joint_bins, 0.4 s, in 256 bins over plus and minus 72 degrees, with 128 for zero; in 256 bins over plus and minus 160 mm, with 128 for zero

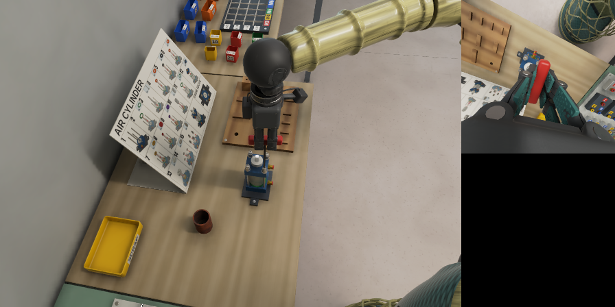R joints 147 40 59 107 -49 -89 27, 617 -162 262, 0 0 -100, -46 89 0, 17. Torso joints 453. Base. Camera 403 276 921, 33 -46 -83, -86 -51 -7

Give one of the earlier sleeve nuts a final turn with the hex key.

128 128 127 129 127 129 128 0 128 128 128 128
